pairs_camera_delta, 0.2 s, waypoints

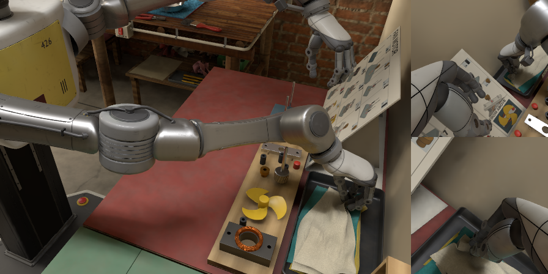R 326 136 830, 10 77 63, 95 11 -28, 0, tips 17 43 135, 25 53 135, 6 55 135, -11 56 131. L 286 -147 892, -2 82 58, -67 -44 59, 39, tips 14 -23 134, 25 -79 136, 7 -79 135, -11 -80 132. Base. Camera 677, 1 -78 -63

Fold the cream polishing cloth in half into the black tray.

R: position x=+0 y=-4 z=-4 grip=+1 thumb thumb_x=+0 thumb_y=+1 thumb_z=-2 index index_x=+1 index_y=+7 index_z=+1 middle middle_x=+0 middle_y=+3 middle_z=-1 ring ring_x=+0 ring_y=+3 ring_z=+0 | L: position x=+0 y=+0 z=+0 thumb thumb_x=+0 thumb_y=+0 thumb_z=+0 index index_x=+0 index_y=+0 index_z=+0 middle middle_x=+0 middle_y=+0 middle_z=+0 ring ring_x=+0 ring_y=+0 ring_z=+0 | base forward=+0 left=+0 turn_left=+0.0
